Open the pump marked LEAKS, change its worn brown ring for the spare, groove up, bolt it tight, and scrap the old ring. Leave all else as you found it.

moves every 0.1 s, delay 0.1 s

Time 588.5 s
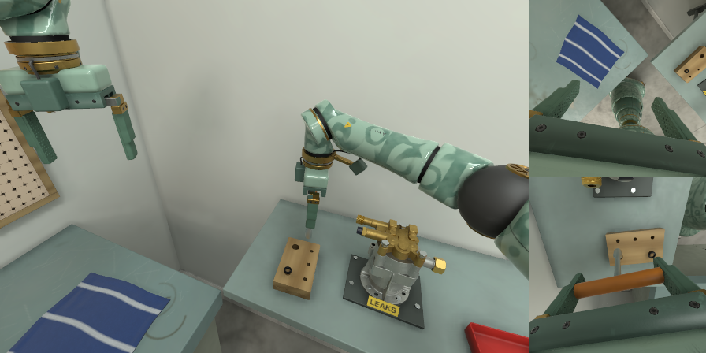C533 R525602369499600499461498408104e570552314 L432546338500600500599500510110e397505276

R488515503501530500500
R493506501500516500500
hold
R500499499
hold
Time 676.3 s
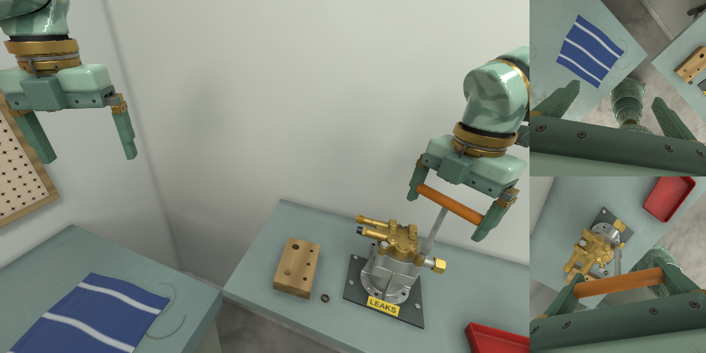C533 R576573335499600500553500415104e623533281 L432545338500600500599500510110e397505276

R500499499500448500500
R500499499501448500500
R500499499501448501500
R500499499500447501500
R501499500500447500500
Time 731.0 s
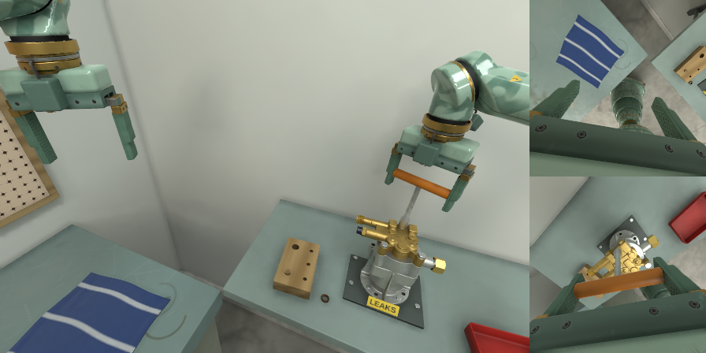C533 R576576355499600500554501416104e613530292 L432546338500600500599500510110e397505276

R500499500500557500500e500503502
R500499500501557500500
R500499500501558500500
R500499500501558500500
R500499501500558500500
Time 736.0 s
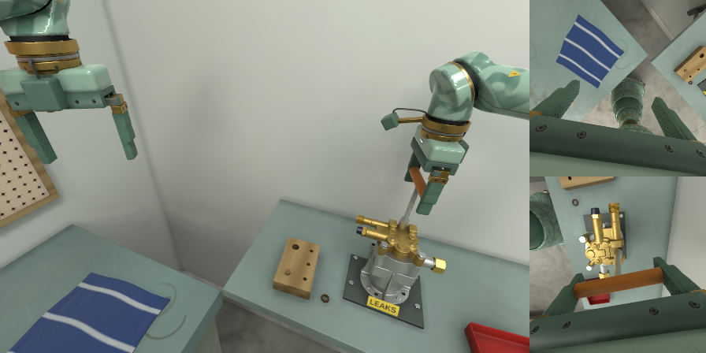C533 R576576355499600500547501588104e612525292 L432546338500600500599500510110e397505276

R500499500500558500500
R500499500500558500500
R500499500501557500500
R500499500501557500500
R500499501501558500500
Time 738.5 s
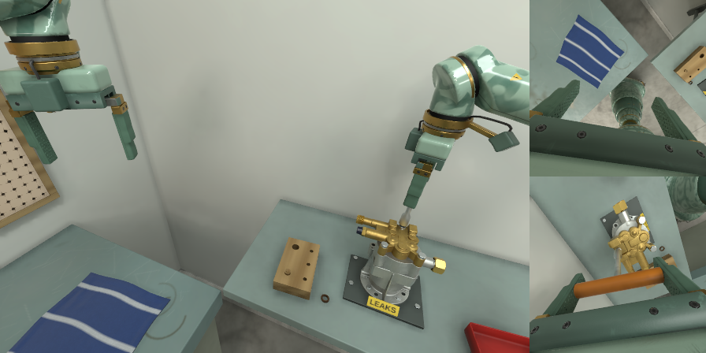C533 R576575355499600500453500412104e613531293 L432546338500600500599500510110e397505276

R500499499501443500500
R500499500501444500500
R500499500500444500500
R500499500500444499500
R499499499501444500500
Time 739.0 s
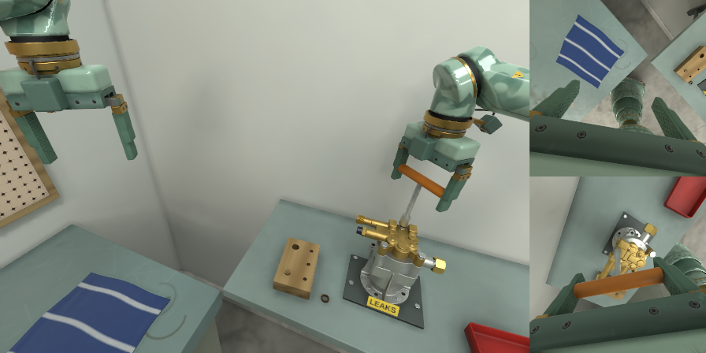C533 R576575356498600500550501414104e612528292 L432546338500600500599500510110e397505276

R500499499501443500500
R500499499500443500500
R500499499500444500500
R499499499500444500500
R500499499501444500500
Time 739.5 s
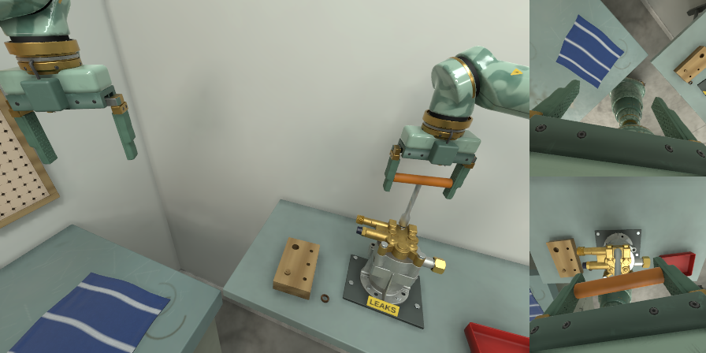C533 R576575356499600500599501488104e612526292 L432546338500600500599500510110e397505276

R500499499501443500500
R500499499500443500500
R500499499500443500500
R500499499500443500500
R500498499501444500500
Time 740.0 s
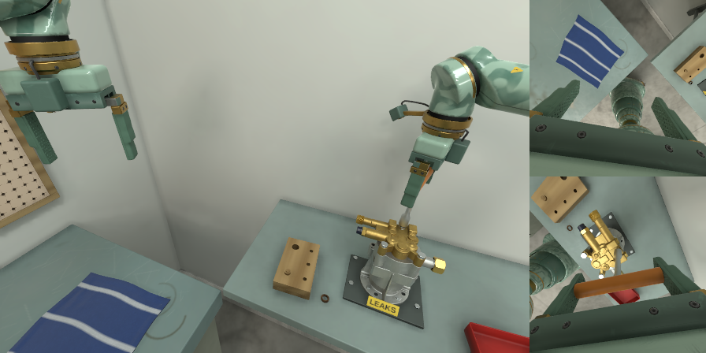C533 R576575355499600500553501584104e611524291 L432546338500600500599500510110e397505276

R500498499500444500500
R500499499500443500500
R500499500500443500500
R500499499500444500500
R500499499500447500500
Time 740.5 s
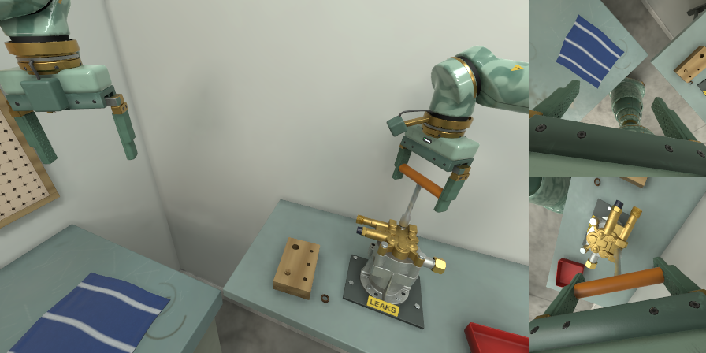C533 R576575355499600500465500594104e611522291 L432546338500600500599500510110e397505276

R500501499501466500500
R500502499
R500504499500498500500
R500503499
R499502499
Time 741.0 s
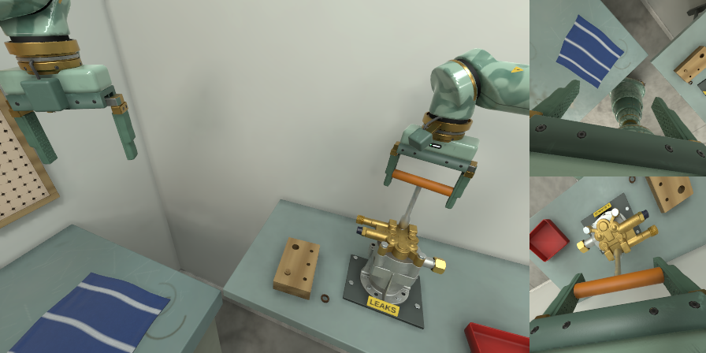C533 R576576355499600500424499565104e611522291 L432546338500600500599500510110e397505276

R500500499
hold
hold
R500499499500522500500e499497500
R500499500500544500500
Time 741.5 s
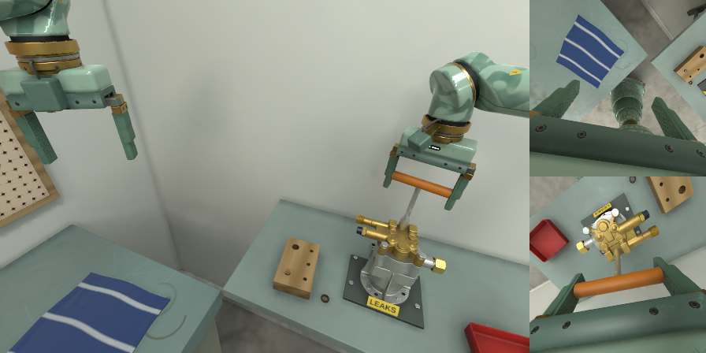C533 R576576355499600500424499565104e611522291 L432546338500600500599500510110e397505276

R500499500499553500500
R500499500500554500500
R499499499500554500500
R499499499500555500500
R500499500500555500500
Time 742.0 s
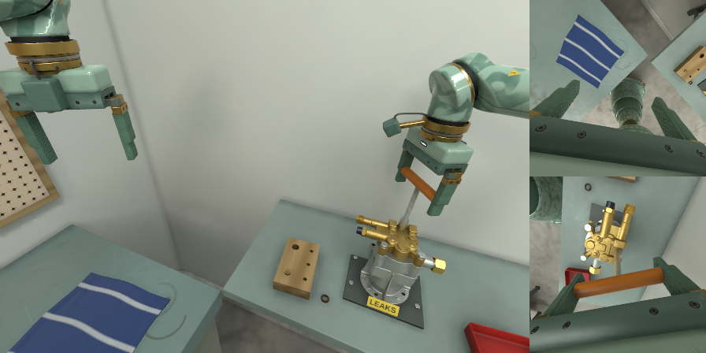C533 R576577355499600500503500600104e611523291 L432546338500600500599500510110e397505276

R500499500500554500500
R500499500500554500500
R500499500501555500500
R500499500501555501500
R500499500501555501500
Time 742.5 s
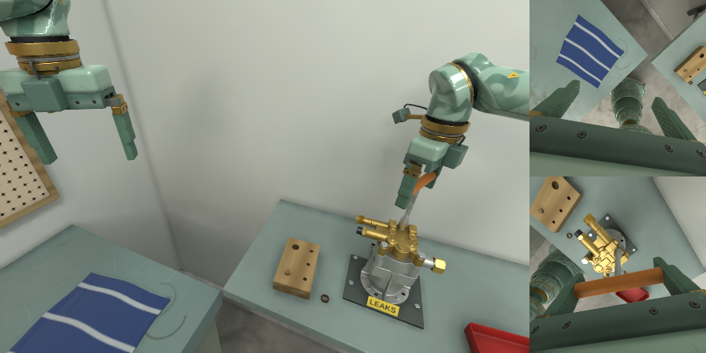C533 R576577355499600500585501552104e612525292 L432546338500600500599500510110e397505276

R500499500500555500500
R500499500500555500500
R500499500500555500500
R500499500501555500500
R500499500501554500500
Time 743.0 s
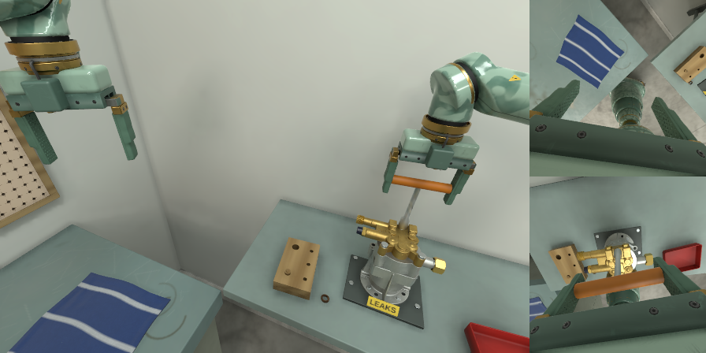C533 R576577355499600500590501457104e612528292 L432546338500600500599500510110e397505276

R500499500500555500500
R500499501500556500500e500502500
R500499500500555500500
R500499500501554500500
R500499500501552500500
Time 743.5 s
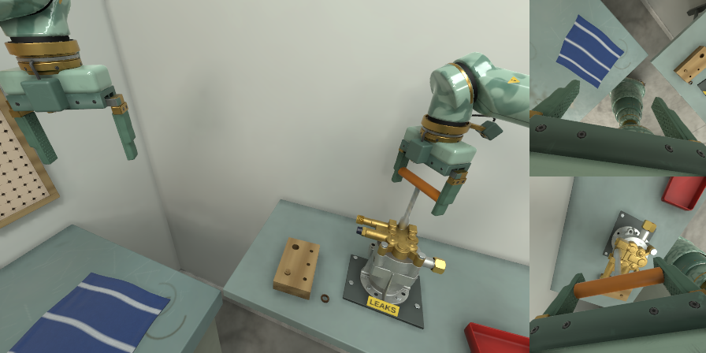C533 R576577355499600500503500400104e613531292 L432546338500600500599500510110e397505276

R501499500501540500500
R501499500501527500500
R501499500501519500500
R500499500501518500500
R500499500501514500500
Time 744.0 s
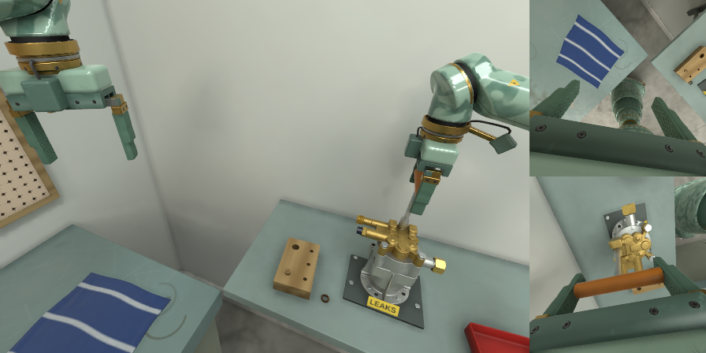C533 R576577355499600501453500412104e613532293 L432546338500600500599500510110e397505276

R500499500501510500500
R501499500501509500500
R501499500501509501500
R501499500501508500500
R500499500500508500500
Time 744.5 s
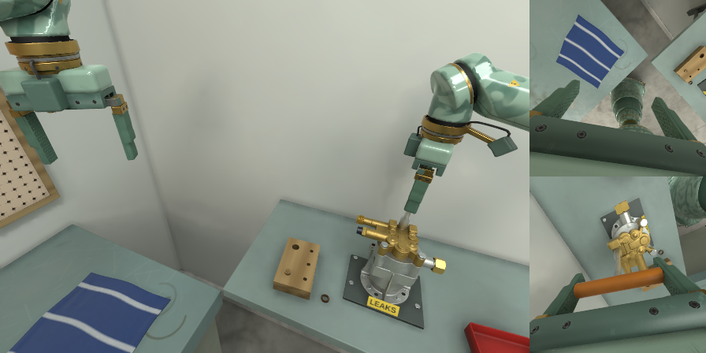C533 R576577355499600501440500420104e613533293 L432546338500600500599500510110e397505276

R500499500500509500500
R500499500501509500500
R501499500501509500500
R501499500501509500500
R501499500501509500500
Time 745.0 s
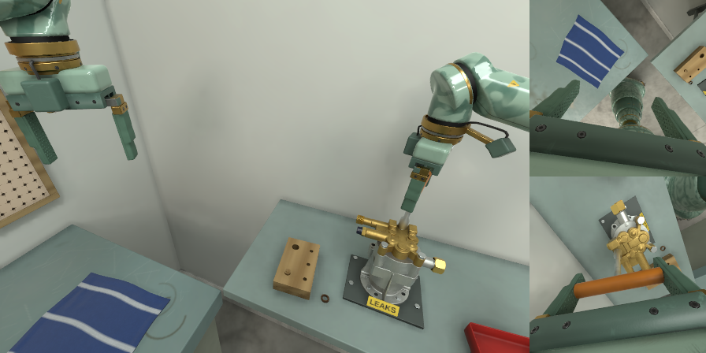C533 R576577355499600501432500426104e613533293 L432546338500600500599500510110e397505276

R500499500501509500500
R500499500500509500500
R500499500500509500500
R501499500501509500500
R501499500501509500500
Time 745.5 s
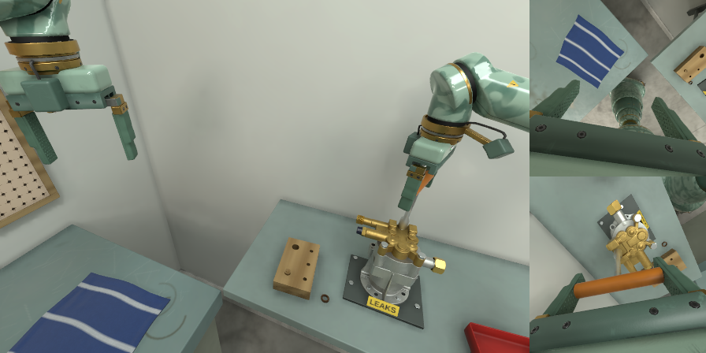C533 R576577355499600500426500433104e613533293 L432546338500600500599500510110e397505276

R501499500501509500500
R500499500501510500500
R500499500500510500500
R500499500500510500500
R501499500501510500500
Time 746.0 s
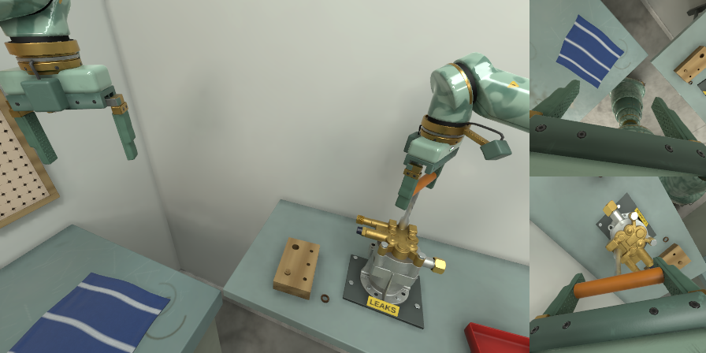C533 R576577355499600500420500440104e613534293 L432546338500600500599500510110e397505276

R501499500501510500500
R500499499500498500500
hold
hold
hold
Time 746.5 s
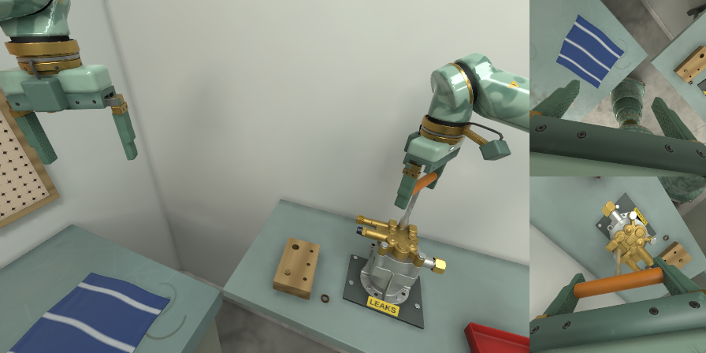C533 R576577355499600500419499442104e613534293 L432546338500600500599500510110e397505276

hold
R500499500500497500500
R500498500500494500500
R500494499500495500500
R500491499
R500492499
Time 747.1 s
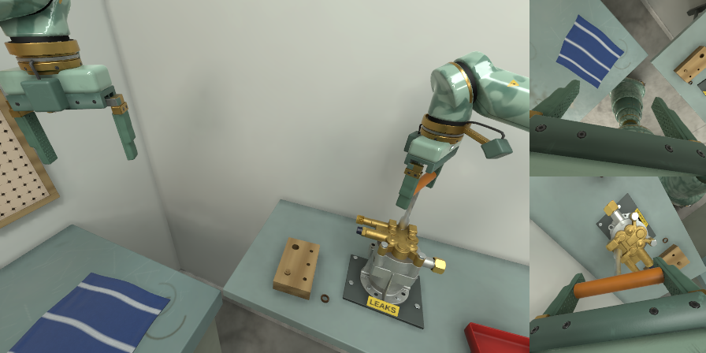C533 R576576355499600500422499437104e613533293 L432546338500600500599500510110e397505276

hold
hold
hold
R490496502500497500500
R479492505500494500500
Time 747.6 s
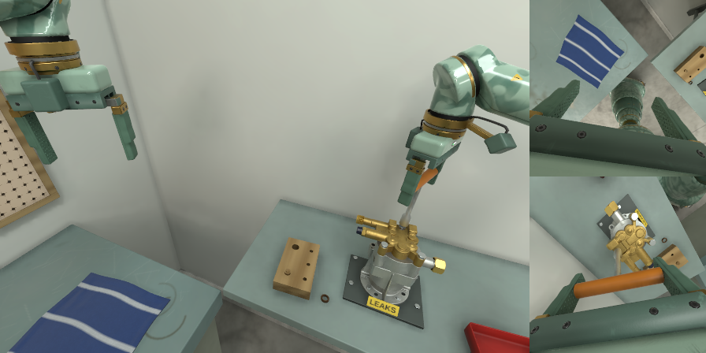C533 R576574355499600500422499437104e613532293 L432546338500600500599500510110e397505276

R466488509500491499500
R456487512500488499500
R450492514500486499500
R450502513501486500500
R455517511501488500500
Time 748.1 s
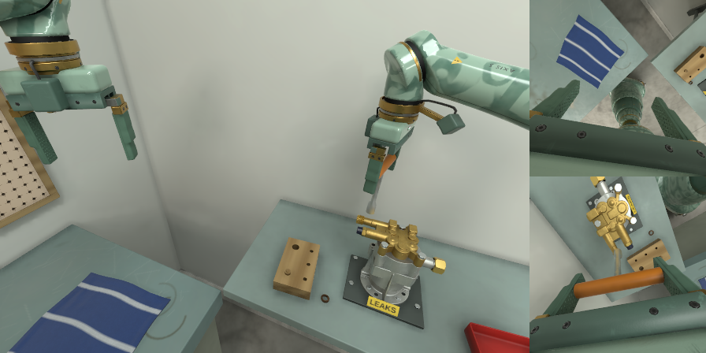C533 R555570361500600499436500423104e599528302 L432546338500600500599500510110e397505276

R462529510500490500500
R466538509500491500500
R469541509501491500500
R469542508501491500500
R469543508500491501500
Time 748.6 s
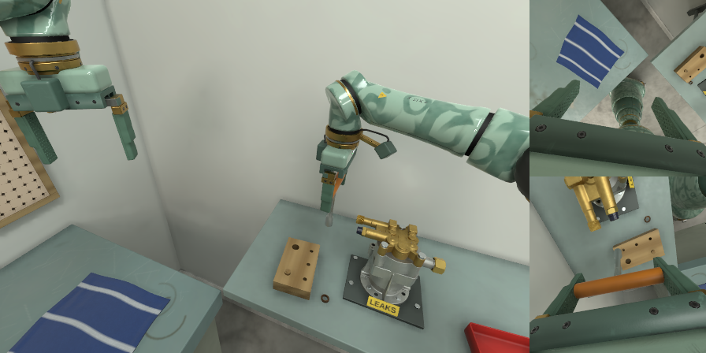C533 R536587366501600500452500413104e584536310 L432546338500600500599500510110e397505276

R469543508500491501500
R471541508500492500500
R477533506501494500500
R484523504501495500500
R492511502
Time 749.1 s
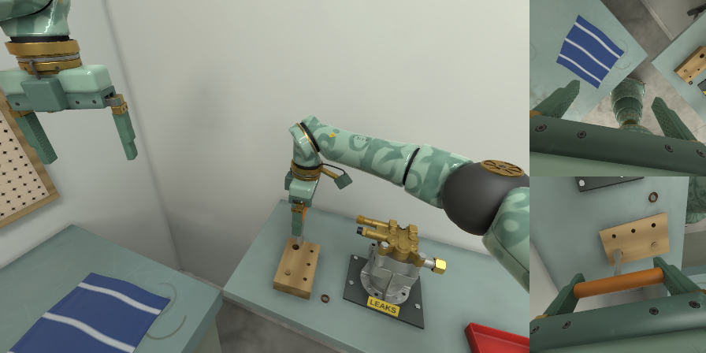C533 R522607370501600499464500407104e569548314 L432546338500600500599500510110e397505276

hold
hold
hold
R500500500
R499501500
R499502500
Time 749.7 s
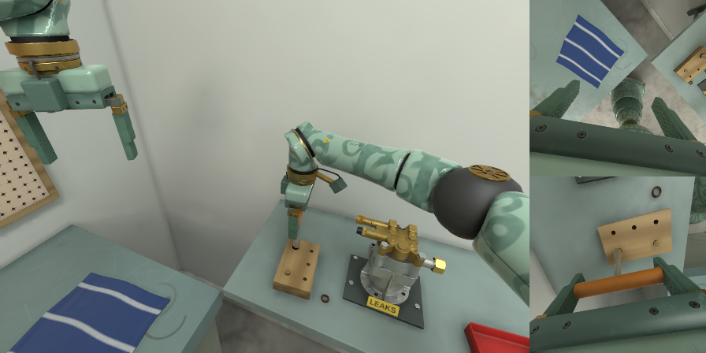C533 R520610371501600500465500406104e566549315 L432546338500600500599500510110e397505276

R499504500
R500505499
R500505499
R500504499
R500505499
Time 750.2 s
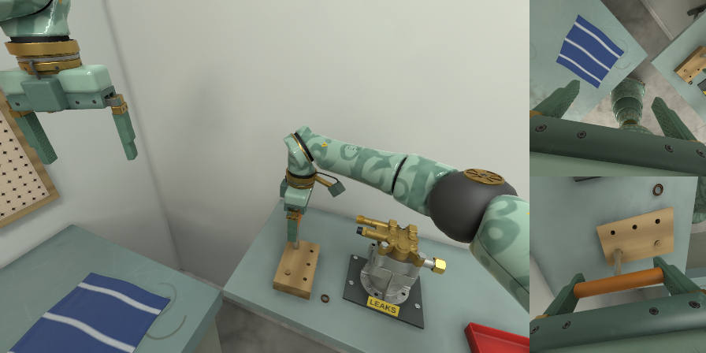C533 R520613371501600500465500406104e565551314 L432546338500600500599500510110e397505276

R500505500
R500505500
R500504499
hold
R501500499
